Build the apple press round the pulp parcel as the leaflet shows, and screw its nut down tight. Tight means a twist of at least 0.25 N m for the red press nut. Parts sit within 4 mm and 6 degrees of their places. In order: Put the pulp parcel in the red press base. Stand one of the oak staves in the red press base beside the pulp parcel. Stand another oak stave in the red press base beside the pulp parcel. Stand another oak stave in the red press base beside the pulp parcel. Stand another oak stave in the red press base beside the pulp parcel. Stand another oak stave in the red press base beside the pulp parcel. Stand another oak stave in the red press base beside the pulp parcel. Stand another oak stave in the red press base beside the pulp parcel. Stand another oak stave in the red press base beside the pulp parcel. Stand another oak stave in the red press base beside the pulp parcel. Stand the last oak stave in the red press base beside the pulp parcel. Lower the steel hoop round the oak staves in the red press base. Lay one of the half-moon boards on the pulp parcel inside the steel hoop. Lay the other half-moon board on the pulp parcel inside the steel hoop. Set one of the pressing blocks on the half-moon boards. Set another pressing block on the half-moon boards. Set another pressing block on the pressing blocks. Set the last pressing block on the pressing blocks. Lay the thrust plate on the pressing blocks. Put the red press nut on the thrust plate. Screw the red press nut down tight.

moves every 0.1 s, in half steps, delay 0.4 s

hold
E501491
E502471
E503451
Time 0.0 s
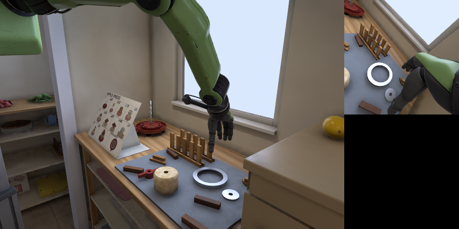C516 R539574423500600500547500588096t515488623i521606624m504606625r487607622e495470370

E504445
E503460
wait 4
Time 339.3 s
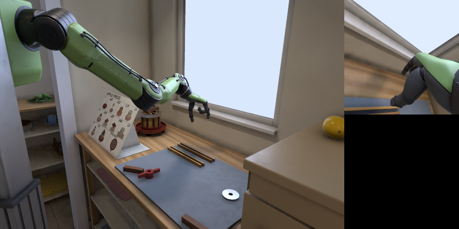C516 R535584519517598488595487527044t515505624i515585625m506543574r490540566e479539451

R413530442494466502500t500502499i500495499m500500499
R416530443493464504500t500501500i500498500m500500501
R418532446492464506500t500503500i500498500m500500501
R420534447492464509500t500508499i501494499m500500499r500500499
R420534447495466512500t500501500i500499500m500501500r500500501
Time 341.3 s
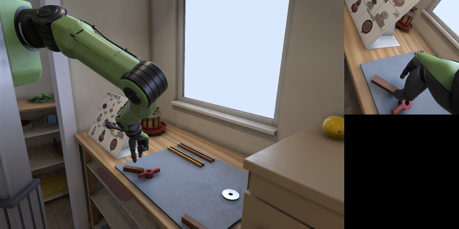C516 R465609467498600494530506595020t515522625i515571626m506543574r490540566e485520389

R500532503503500497500t501506499i501494499m500500499r500500499
R498526501t500501500i500499500m500501500r500499500
R498516501t500501500i500499500m500500501r500499500
Rm500500501r500500501
Rr500501500
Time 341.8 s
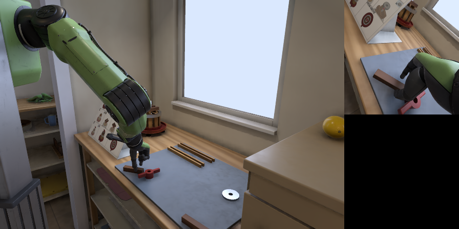C516 R466620466497600499531502595019t515523625i515570626m506543574r490540566e475530383

Rt500504500i500496500
Rt500508500i500492500
Rt500505499i500495499m500500499r500500499
Rt500502500i500497500m500501500r500499500
Rt500501499i500497499
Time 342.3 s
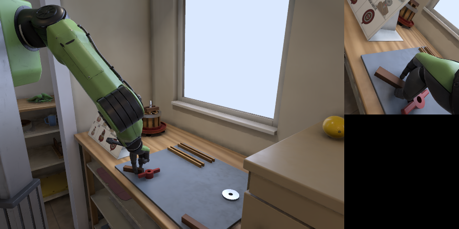C516 R465623467497600500530501595016t515525624i515569625m506543574r490540566e471534382

Rt500506499i501493499m500500499r500500499
Rt501511497i502488497m500500497r500500497
Rt501513496i502488496
Ri502488496m500500497r500500497
Rm500500497r500500497
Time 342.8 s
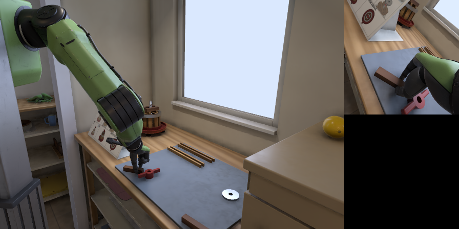C516 R465623467497600500531501595009t515530624i515563625m506544574r490540566e471534382

Rt501512497m500500497
Rm500500497r500500497
hold
R500496500m500500497r500501497
R500484500
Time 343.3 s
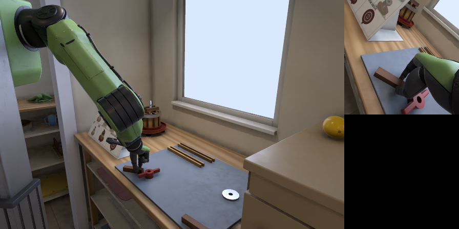C516 R466623467497600500531501595006t515531624i516561625m507544570r490540561e471534382

R504470505498500501500m500500497r500501498
R518452524497504497500
R534442544497512490500m500501498r500501499
R548446561499520483500
R559454571502524480500
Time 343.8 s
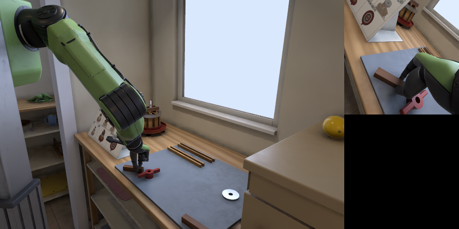C516 R466621467497600499530502595007t515531624i516561625m507544566r490541558e472533383

R564458571505526481500m500500499r500501499
R567458571505528481500
R567458571506530482500
R569458573506530485500
R571458573508532488500
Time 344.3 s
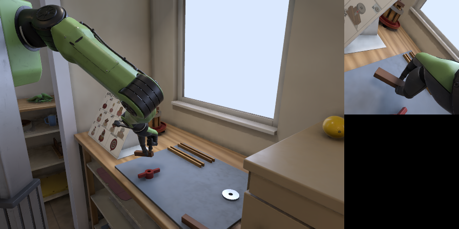C516 R477608480508600499544497590007t515531624i516561625m507545563r490542556e482529392

R574458571508532491500
R574458571508532491500
R574458571506532495500
R574460571506532498500
R576460572507530499500
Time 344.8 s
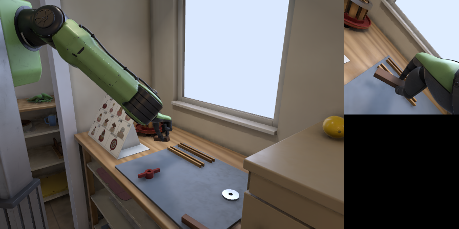C516 R495598498521598500566486574007t515531624i516561625m507545563r490543556e481538406

R577462571507528502500
R579464567505526506500
R579466567504524507500
R580464568503522510500
R580464568506520513500
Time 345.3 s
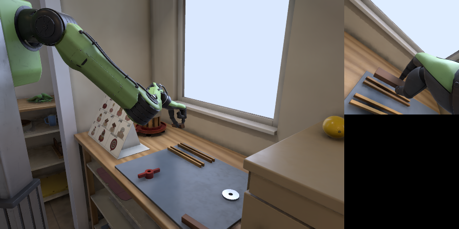C516 R514588517523597499583481552007t515531624i516561625m507545563r490543556e478545427

R578464565506518516500
R561466558505514519500
R546466553505510522500
R528472539504504517500t502512496
R511484519
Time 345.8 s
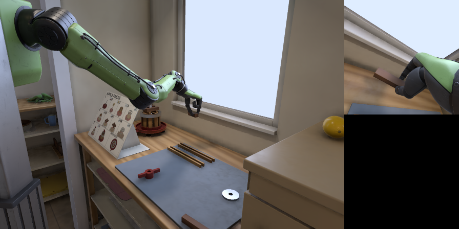C516 R533580536512599499594489532007t515531624i516561625m507545563r490543556e475540456

R503496503501500502500
hold
hold
hold
B500500503
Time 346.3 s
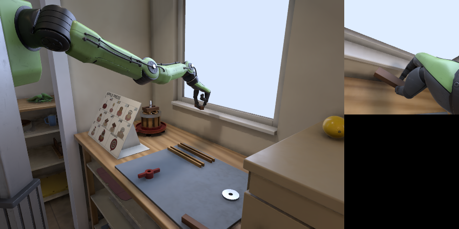C516 R541574546498600501596502527007t516531624i516561625m507545563r490543556e475521478

B500500514
B500500531
R495500504 B500500548
B500500561
B500500568
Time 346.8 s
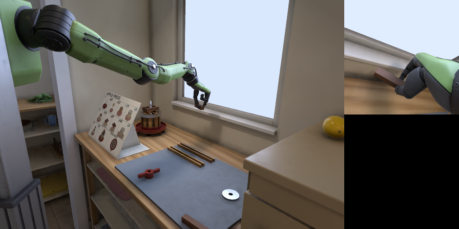C516 R540574547498600501596502527007t516531624i516561625m507545563r490543556e474521479

R497498499 B500500570
R499498498 B500500567
B500500560
B500500548
B500500533
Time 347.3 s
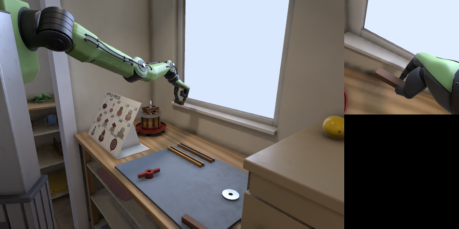C516 R510574577497600501589502545007t516531624i516561625m507545563r490543556e461521495

R504500499 B500500515
R506500498
hold
hold
hold
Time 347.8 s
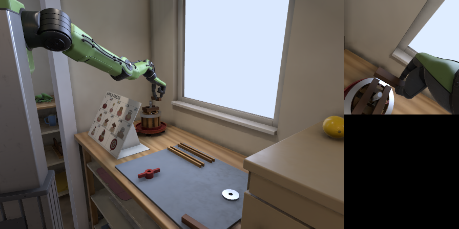C516 R479574598498600500580502560007t516531624i516561625m507545563r490543556e444522510

hold
hold
hold
R484518497506500498500
R470536493509500495500
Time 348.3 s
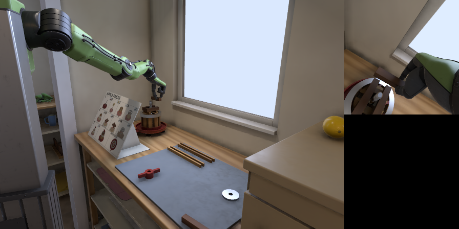C516 R480574598497600500580502560007t516531624i516561625m507545563r490543556e443521511

R472542490508498497500
R485532494
R492526496503500501500
R497524497
hold
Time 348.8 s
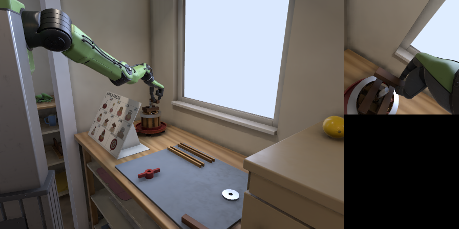C516 R477579597499600504580498560007t516531624i516561625m507545563r490543556e443527508

R498504501
hold
hold
hold
hold
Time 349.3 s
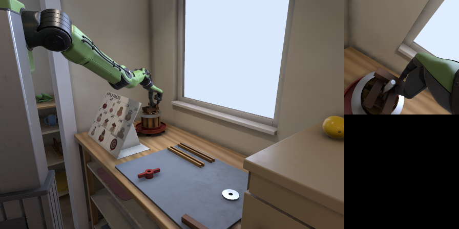C516 R475584597499600506580498560007t516531624i516561625m507545563r490543556e443531505

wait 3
Rt501506499i500494499
Rt501500500i500499500
Rt500498500i500501500
Rt500497500i500502500
hold
hold
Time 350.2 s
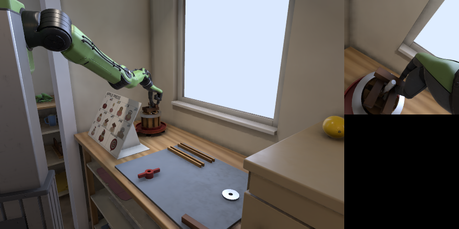C516 R475584597499600506580498561007t516531624i516562626m507545563r490543556e443531506

Ri500502500m500500502r500499503
Rm500499507r500499505
Rt499499500m500499505r500499505
Rm500497505r500499506
R500492500i499501500m500498504r500499505
R500480500r500499504
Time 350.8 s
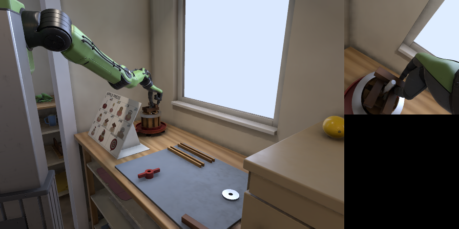C516 R475584597499600506580498561012t516528624i516565626m507545564r490542557e443531506

R500464500497502499500
R500448500497502499500m500501502r500500501
R500450500r500500501
R500472500499500498500
Rm499501502
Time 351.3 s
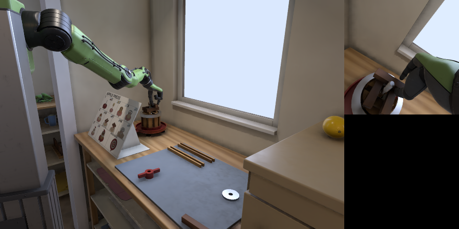C516 R475582597499600505580498560012t515527624i515567626m507542571r490540565e443530505

hold
hold
B500500497
B500500489
B500500477
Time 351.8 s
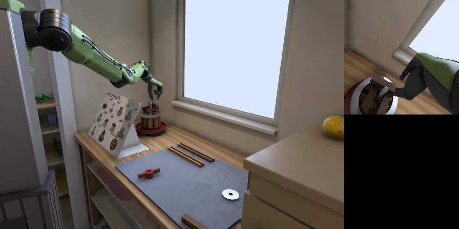C516 R475574597500600504580497560013t515527624i515567626m506543574r490540566e444529506

B500500464
R504500499 B500500453
R504500499 B500500442
B500500434
R501500497 B500500427
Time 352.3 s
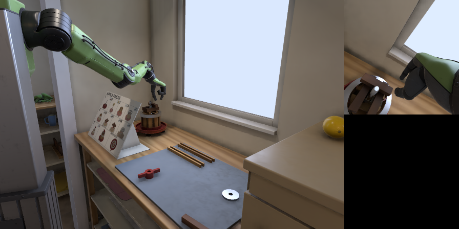C516 R483574592501600504583497556013t515527624i515567626m506543574r490540566e447529504

B500500423
B500500419
B500500419
B500500420
B500500423
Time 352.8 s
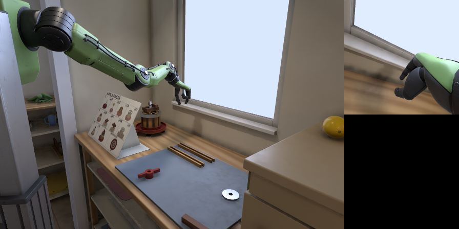C516 R521574562502600504593497536013t515527624i515567626m506543574r490540566e465529486

B500500427
B500500434
B500500443
B500500453
R498498503 B500500464
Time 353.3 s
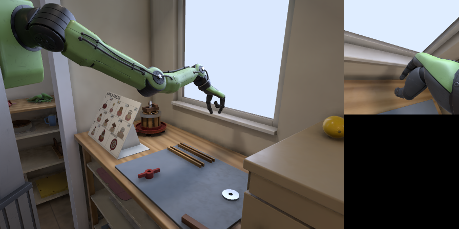C516 R558574514503600503600497508013t515527624i515567626m506543574r490540566e482529457

B500500477
B500500489
R496500503
hold
hold
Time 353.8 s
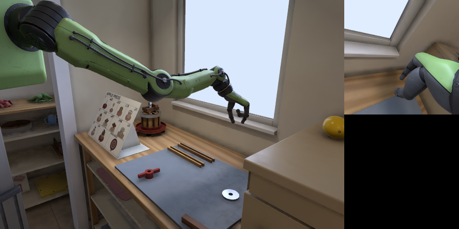C516 R573574480503600503599497490013t515527624i515567626m506543574r490540566e489529435

hold
hold
R500496500
R499486502e500486500
R499468502e500468500
R500452500e500456500
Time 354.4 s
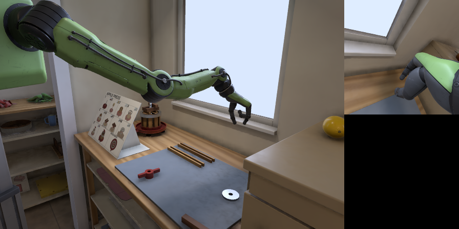C516 R573574478503600503599497489013t515527624i515567626m506543574r490540566e489529433

R498444499e501454498
R498448499e501454498
R500452500e500454500
R500462500e500456500
R500472500e497462501
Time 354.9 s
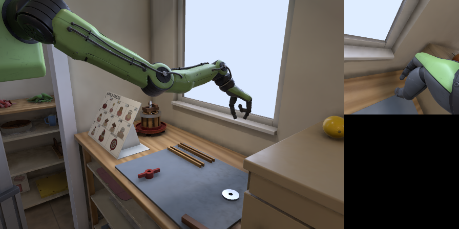C516 R573567479503600503599497489013t515527624i515567626m506543574r490540566e489524433

hold
hold
hold
hold
hold
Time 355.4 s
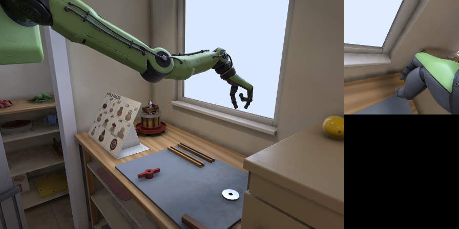C516 R573556478503600503599497489013t515527624i515567626m506543574r490540566e489512433

R483522465494498490500t500495501i500504500
R465544430488496480500
R449556410487492479500t500496500
R443550413488488480500
R434552420488482484500
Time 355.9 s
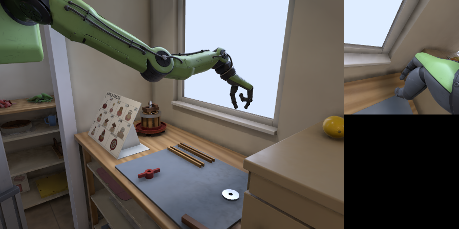C516 R573557478504600503599497489013t515527624i515567626m506543574r490540566e489512433

R431550423489478487500
R432550425490476490500
R433552424491472495500
R434556425491470500500
R434558425490468506500
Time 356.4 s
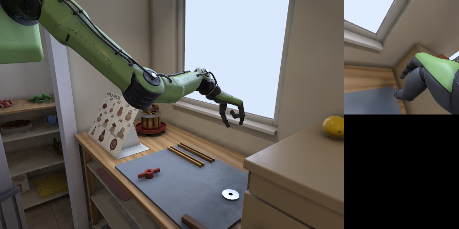C516 R562569458521598494598479499020t515523624i515571626m506543574r490540566e482525401

R435560427491468511500
R435562427491466516500
R438564427492466518500
R440564423493468521500
R442560420495470522500
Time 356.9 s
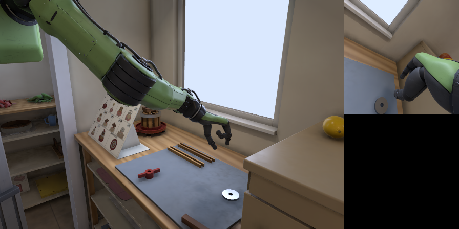C516 R544583435526596492593477529020t515522624i515571626m506543574r490540566e479515371

R444556416496470523500
R445550414498472524500
R444544412500472525500
R442538411503474524500
R446528415504476521500
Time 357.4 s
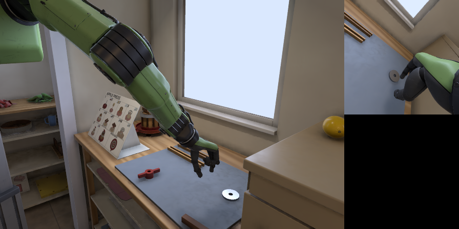C516 R528599416512599491583495556020t515522624i515571626m506543574r490540566e479502359

R464514446504484514500
R487502479
R498498499
hold
hold
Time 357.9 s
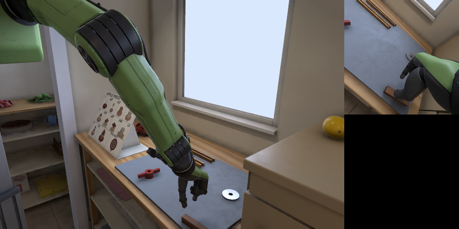C516 R514609394494600493567510574020t515522624i515571626m506543574r490540566e475497353

hold
R499526497502504492500
R502552497502508485500
R499556497502508485500
R500544500500504488500i500498499
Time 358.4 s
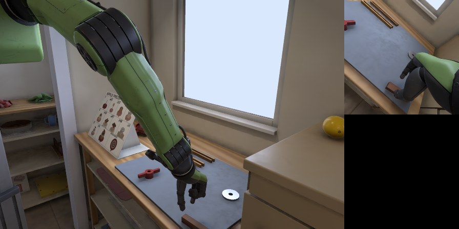C516 R513609393492599493566510574020t515522624i515571626m506543574r490540566e475497352

R501534503498502492500t500505500i500493499m500500499r500500499
R501528503498502495500t500502500i500499500m501500500r500499500
R499516502t500504499i500496499m500500499r500500499
Rt500499500i500502500m500500501r500500501
hold
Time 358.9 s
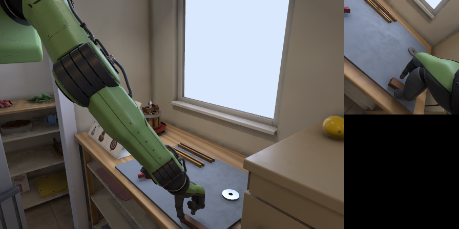C516 R514620392502600494570503571019t515523624i515569625m506543574r490540566e465510352

Rt500502501i500498501
Rt500510500i500491500
Rt500504499i500496499m500500499r500500499
Rt500502500i500497500
Rt500502499i500496499
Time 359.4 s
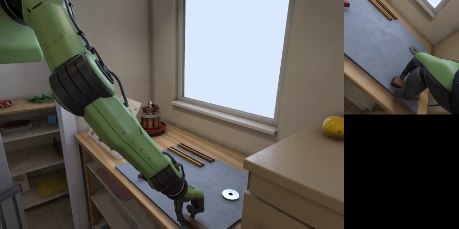C516 R514623393504600494570501571016t515525624i515568625m506543575r490540566e462515353

Rt501508498i501491498m500500498r500500498
Rt501513497i502487496m500500497r500500497
Rt501513497m500500497r500500497
Rm500500497r500500497
R500500500m500500497r500500497
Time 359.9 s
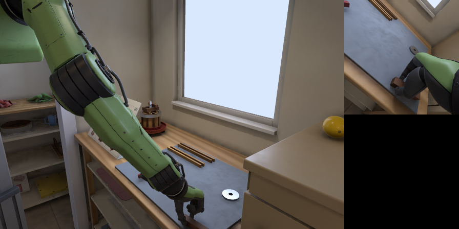C516 R514623393504600494570502571008t515530624i515562625m506543574r490540565e462515353

Rm500500497
Rm500500497r500500497
hold
R500498500m500500497r500501497
R500484500499498502500
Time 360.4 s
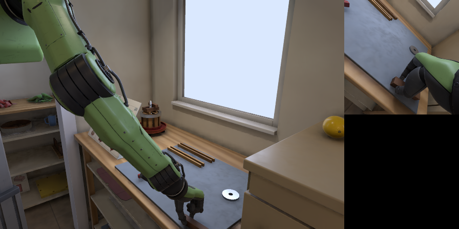C516 R514623393504600494570502571006t515531624i516561625m506544569r490540560e462515353

R505468503496498503500m500500497
R518452521494506503500m500501498r500501499
R533440539491516500500
R547440556491524491500
R554448564493528484500m500501499r500501499
R554450564495530481500
